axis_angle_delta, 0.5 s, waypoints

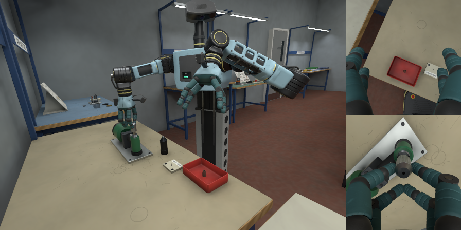R 515 -101 158, 0 0 -100, 83 55 0, 17, tips 18 -16 131, 19 17 131, -19 6 127, -19 -5 127. L 504 267 280, 55 4 -83, 7 -100 0, 112, tips 19 66 131, 19 -66 131, -19 -66 131, -19 66 131. Base. Camera 948 521 399, -74 -62 -27, -63 78 -6

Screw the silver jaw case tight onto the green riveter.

right position: -2.2 0.0 0.0; rotation: 0.00 0.00 -1.00 71.4; gripper: 0.2; thumb: 0.0 1.4 -0.6; index: 0.0 -2.3 -1.1; middle: 0.0 -1.0 -0.6; ring: 0.0 1.0 -0.6
left position: 0.0 0.0 0.0; thumb: 0.0 0.0 0.0; index: 0.0 0.0 0.0; middle: 0.0 0.0 0.0; ring: 0.0 0.0 0.0
base: 0.0 0.0 0.0
